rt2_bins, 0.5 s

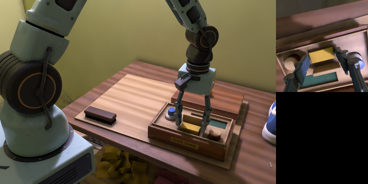R 450 -133 87, 0 -1 -100, -29 96 0, 67. Base. Camera -156 -484 592, 62 60 -50, 69 -72 0

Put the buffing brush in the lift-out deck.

0 108 180 157 128 127 129 58 128 128 128
